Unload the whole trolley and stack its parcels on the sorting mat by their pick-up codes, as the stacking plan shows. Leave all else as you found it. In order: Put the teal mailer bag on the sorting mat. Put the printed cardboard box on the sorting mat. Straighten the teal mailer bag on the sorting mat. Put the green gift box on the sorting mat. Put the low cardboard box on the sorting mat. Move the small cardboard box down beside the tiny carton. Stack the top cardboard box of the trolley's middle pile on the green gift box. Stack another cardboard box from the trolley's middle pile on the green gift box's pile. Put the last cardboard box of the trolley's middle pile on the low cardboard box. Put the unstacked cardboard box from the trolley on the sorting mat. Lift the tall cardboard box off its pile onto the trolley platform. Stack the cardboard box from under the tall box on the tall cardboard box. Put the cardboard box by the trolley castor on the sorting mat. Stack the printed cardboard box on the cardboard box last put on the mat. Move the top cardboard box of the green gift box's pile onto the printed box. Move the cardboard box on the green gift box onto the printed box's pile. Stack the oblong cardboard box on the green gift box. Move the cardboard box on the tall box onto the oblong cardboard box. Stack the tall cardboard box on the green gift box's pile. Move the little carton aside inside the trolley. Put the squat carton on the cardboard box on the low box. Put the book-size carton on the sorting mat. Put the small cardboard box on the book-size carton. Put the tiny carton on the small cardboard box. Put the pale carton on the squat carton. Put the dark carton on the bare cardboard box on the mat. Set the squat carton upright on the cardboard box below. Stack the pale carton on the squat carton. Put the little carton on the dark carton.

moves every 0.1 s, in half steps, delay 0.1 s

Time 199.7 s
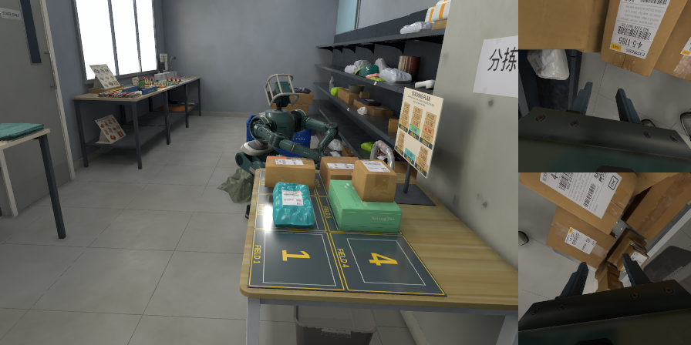C520 R598709746496600497569501427062e529631761 L622709802537593504407537501043e635631862

R527550500501494498500 L511550492
R527566500 L511566492500496500500
R523574498498496499500 L510574494500496500500
R516570499 L506572496
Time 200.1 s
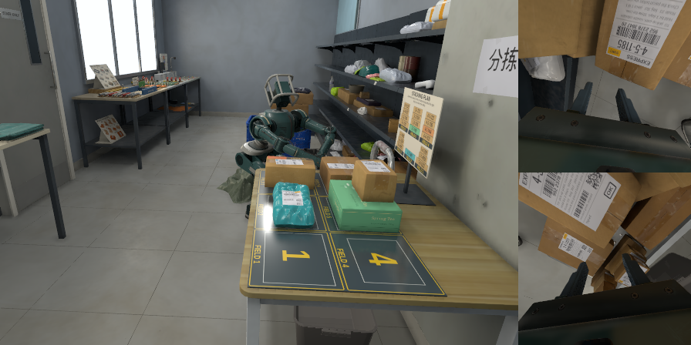C520 R604723746497600497572501430062e538641767 L624723800537593506407537498043e631642860

R509562500 L503562499
R503546499 L502546501
R502532501 L501532498
R507516508 L498516490
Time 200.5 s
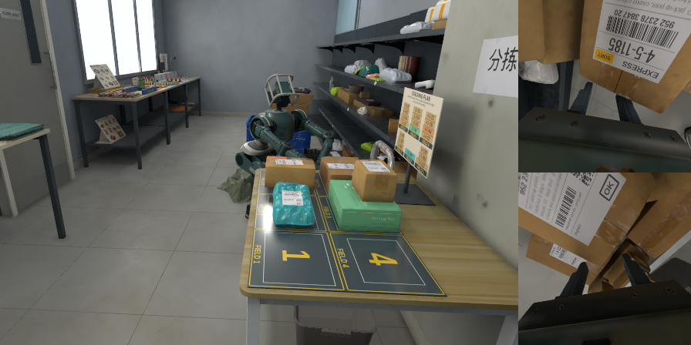C520 R605734746497600497572500430062e542648771 L625734800537593505407537497043e628649859

R512506517 L497506483
R514500522e510494503 L498500481
R514500522 L498498481e486498487
R512498517 L498498481
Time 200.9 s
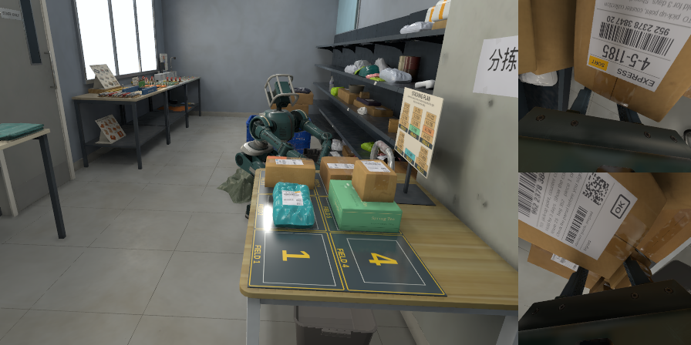C520 R608735749497600496572500430063e544648772 L624735797537593506407537498043e625650857

R512498521 L500498482
R511500523 L498498486498498499500
hold
hold
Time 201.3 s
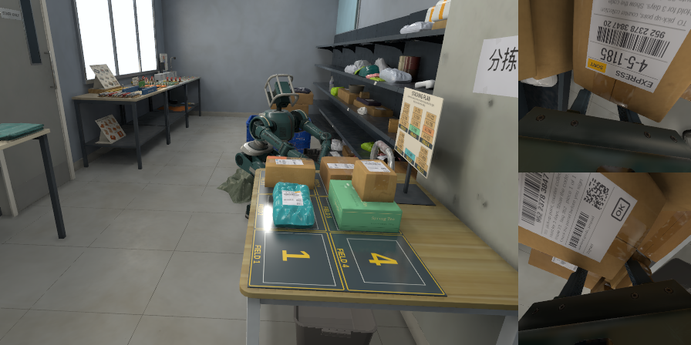C520 R608735750497600496570499429065e545648773 L624735796537593506407537497043e624650856

R507492521503494499494 L499490488
R507484523 L498482490
R505468527503494499494 L499462488498502499500
R501452529503496499500 L501442489498504499500
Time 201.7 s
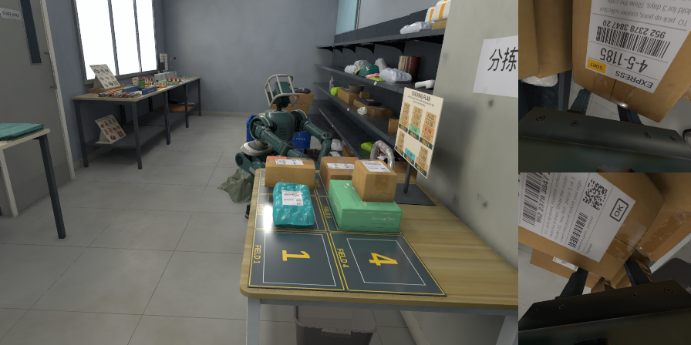C520 R608731750497600496570499428060e543646771 L624733796537593505407537499043e626648857

R499432535503500499494 L499422493498504499500
R494420539503504499500e474444472 L499410497500506500500e524440505
R492414545503504499500e470438475 L501406498498510499500
R488412548504506500500 L503404499498512499500
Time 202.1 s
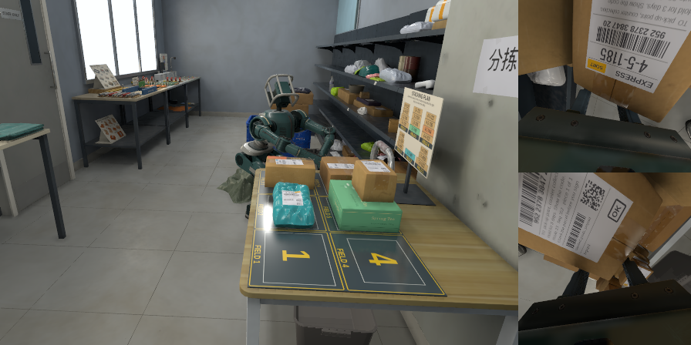C520 R606715753497600496565499424057e537635765 L625716799538593503407538505043e633636860

R487410549504508500494 L500400500500512500500
R490410548503506499500 L500400500500512500500
R491408551503506499500 L500400500498510499500
R491408551503506499500e482446496 L498404499497510501500e512442517
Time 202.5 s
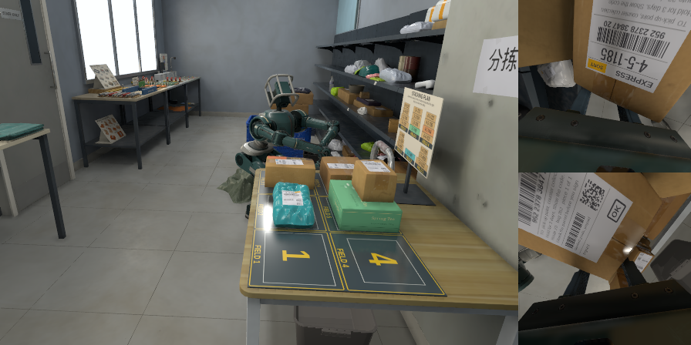C520 R602696758496600497556499417056e530625761 L626697802538593499408537515043e639625866

R489406550503506499494e487446498 L496402498498510499500
R489406550503506499500e487450500 L496400500498510499500
R491408551503506499500e488454503 L496402500500510500500
R491406551503506499500e488452506 L496402498500510500500
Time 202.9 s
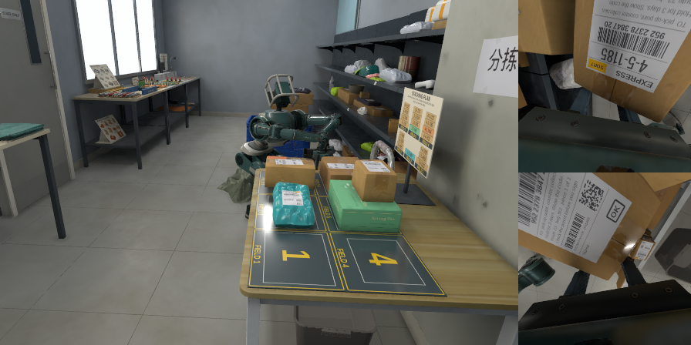C520 R599677764496600497546499411054e525614761 L626678805537593495411537525043e642613872

R492408549503504499494 L496404498498510499500
R494406550503504499500 L496402498498510499500
R492406549502506501500 L494404499498510499500
R492406549501506498500 L492404498497510501500
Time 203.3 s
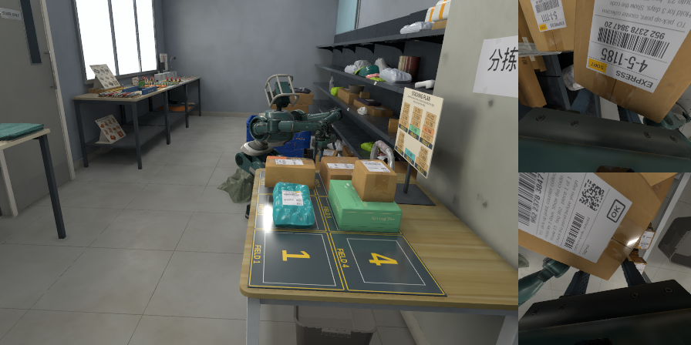C520 R595658770495600498537500407054e522605762 L627658808536593491414537534043e644604878

R494408550501506498500e498452517 L492406498497510501500e488454512
R494408550501506498500e501450521 L492404498498510499500
R494406550501506498500e505452522 L492402498498510499500
R496406549501506498500e507454523 L492402498498510499500
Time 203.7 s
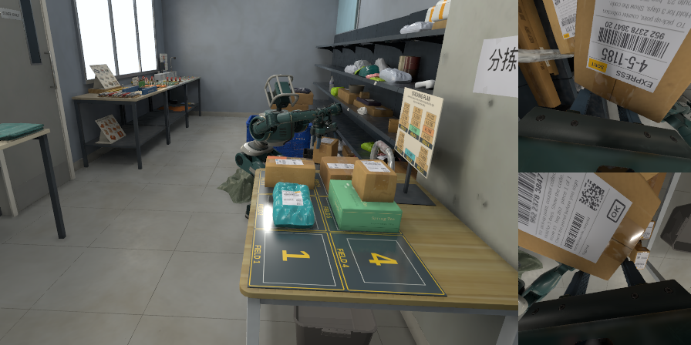C520 R592641776495600498528500404054e521598764 L627641810535593487417537543043e643598883

R497406547501504498500e509454527 L489404499498508499500
R496406549501504498500e506444534 L487406500497508501500
R496408549501506498500e502434543 L487408498497510501500e470446508
R496404549500506500500e500428551 L487404498498510499500e465442508
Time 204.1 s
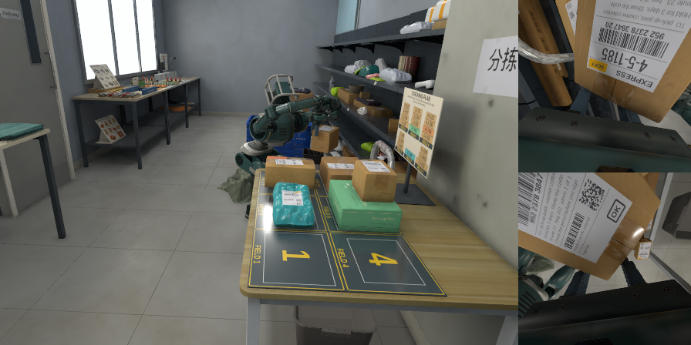C520 R589622782495600499518500402054e520588769 L627622812533593484422537551044e641590887

R496406549499506497500e504438551 L486404498498510499500e462444506
R496408549499506497500e509452546 L486408498498510499500e457446506
R498406550501506498500e512450554 L485406499498510499500e457452502
R498408550501506498500e511446561 L485408499498510499500e453452502
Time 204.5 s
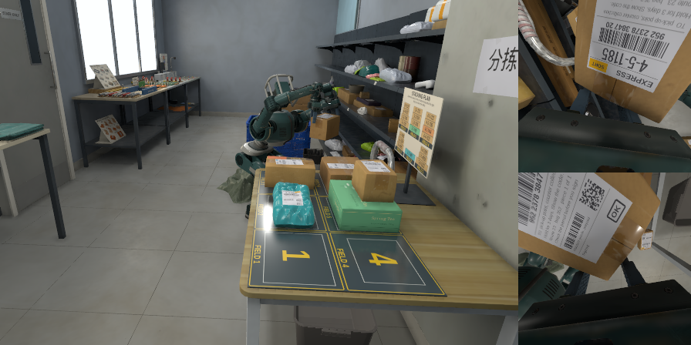C520 R586600789495600500506500400054e519573781 L627600815531593480429537560044e634577891

R501416545499504497500e508446566 L483414498498508499500e453456497
R501428540499502497500e505444578 L481426498498506499500e454460494
R505446536501500498500e504452575 L483444494498504499500e458466495
R506460529501498498500e505464563 L484460492498502499500e466474492
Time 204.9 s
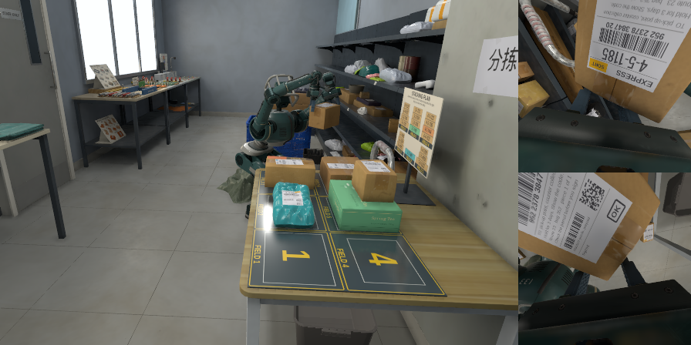C520 R584586794495600500499500400053e519565791 L627586816529593478433537565044e628571893

R509478522 L482478491
R511492519499494497504
hold
hold
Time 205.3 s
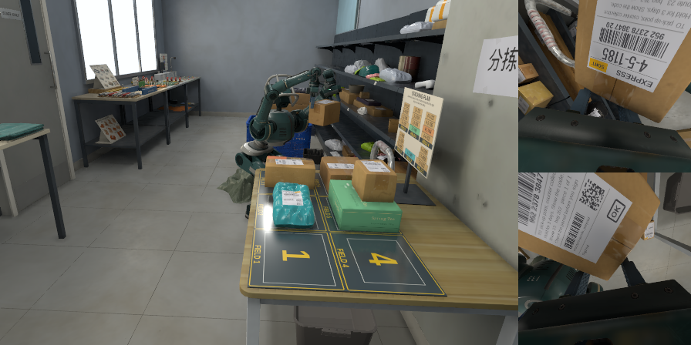C520 R584583795496600500497500400053e518560798 L627583817529593477434537566044e625569893

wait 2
L483498490 B499499501
B498496504
B495493509
B493489514
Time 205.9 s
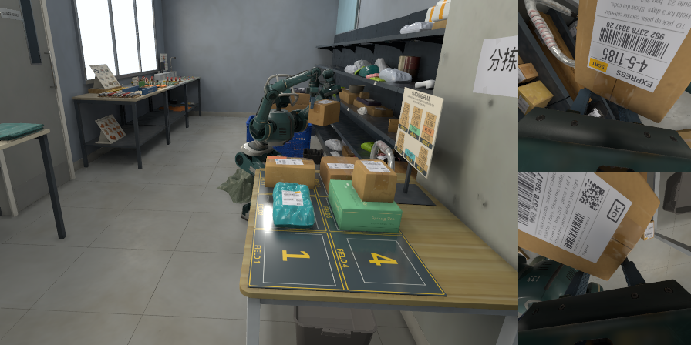C520 R583583795496600500498500400053e517560798 L627583817529593477434537565044e623569894

R509496518 B490485518
B488481522
B486478526
B485475530
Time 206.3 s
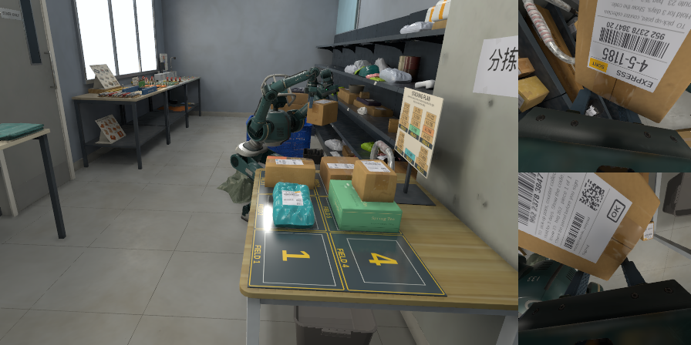C520 R580583797496600499503500400053e514560795 L622583821531593479430537561044e613569898

B483472534
R509498518 B482469537
B480467539
B479465541
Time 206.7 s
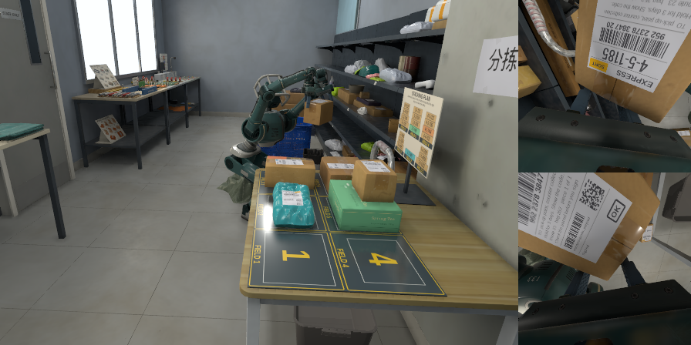C520 R576583798496600499513500401053e510560791 L615583826533593482425537554044e601569901

B478464543
B478462545
B477462546
B477461547
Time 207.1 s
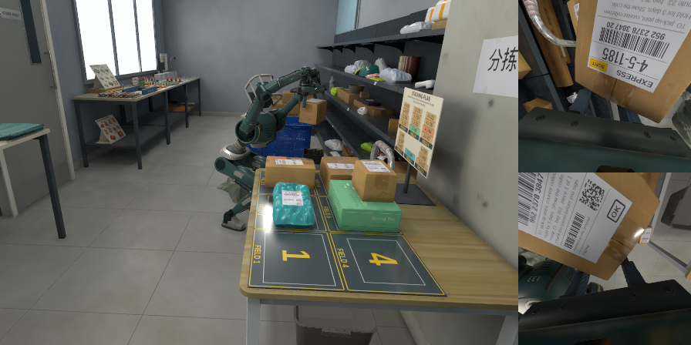C520 R568583800496600499527500404053e503560781 L603583833535593487418537543044e574569906

B476460547
B477461546
B477462546
B478463544
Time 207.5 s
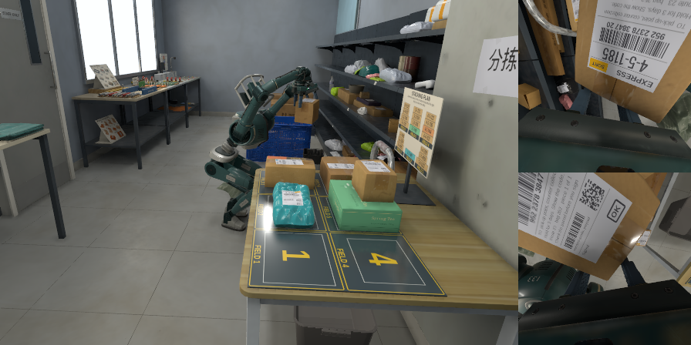C520 R560583800496600498541500409053e499560772 L590583838536593492412537530044e551569906

B479465542
B480467540
B481469538
B482471534
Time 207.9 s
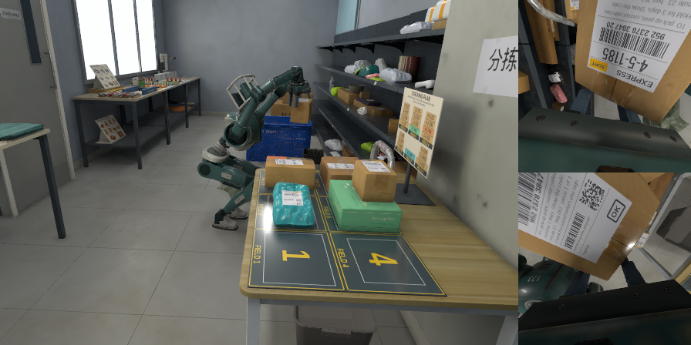C520 R553583799497600498552500415053e496560765 L578583841537593497409537519044e532569903

B484474531
B486477527
B488480524
B490484519
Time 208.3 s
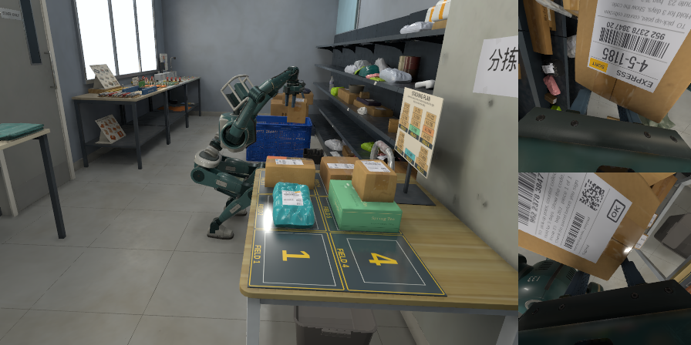C520 R548583798497600497560500420053e495560759 L569583842537593500408537511044e519569900

B492488515
B495492510
B497496505
B499498502
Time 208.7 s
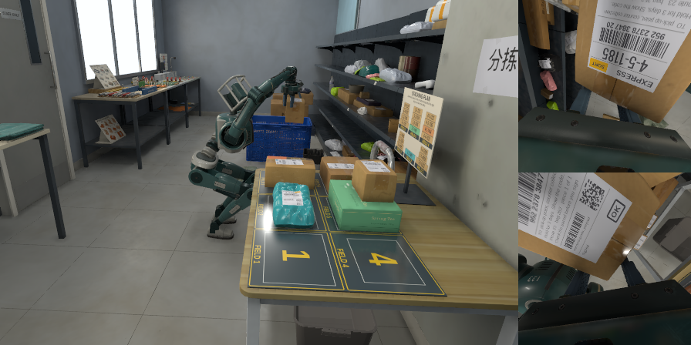C520 R546583798497600497563500422053e495560757 L565583842537593502407537507044e514569899

B498497500
B495494500
B491490500
B489486500
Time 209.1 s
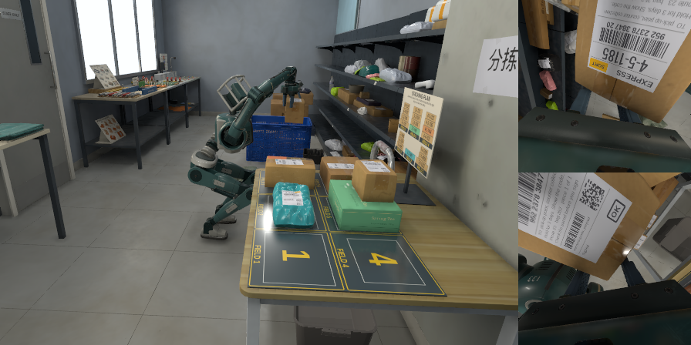C520 R545583796497600497563500422053e492560754 L564583840537593502407537507044e511569896

B486483500
B484480500
B481477500
B479474500
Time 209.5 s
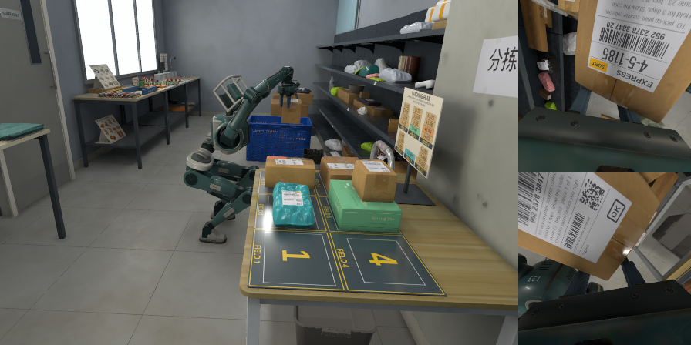C520 R539583790497600497563500422053e487560748 L558583834537593502407537507044e506569890

B477472500
B475470499
B474468499
B472466500
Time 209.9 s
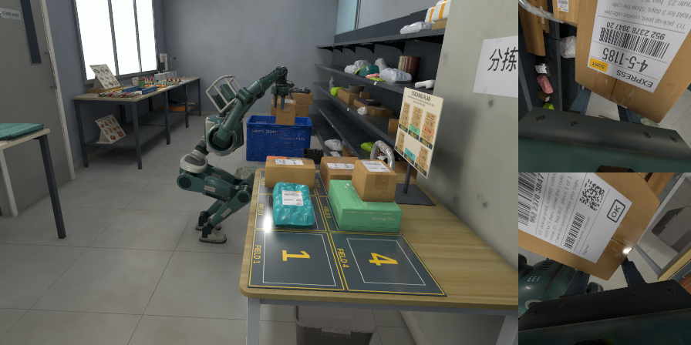C520 R527583776497600497563500422053e473560733 L546583820537593502407537507044e493569875

B471464500
B470463500
B470462500
B469462499
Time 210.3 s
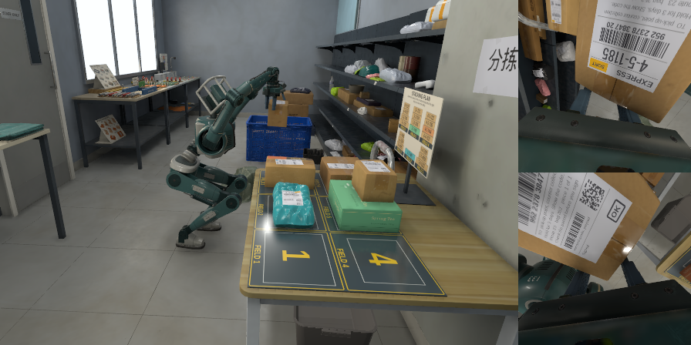C520 R513583761497600497563500422053e460560718 L532583805537593502407537507044e479569860

B468462499
B468462500
B469462500
B470463500
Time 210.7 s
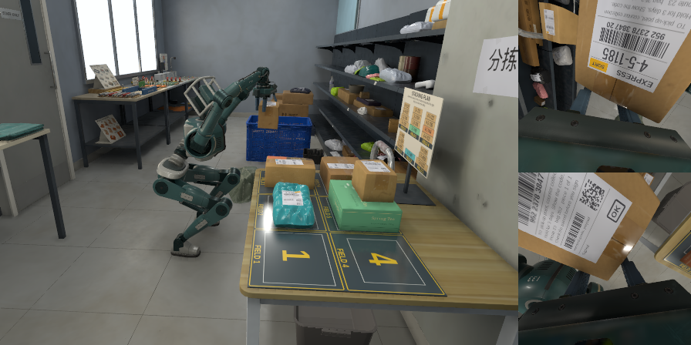C520 R498583744497600497563500422053e445560702 L517583789537593502407537507044e464569844

B471464500
B472465499
B473467499
B474468500
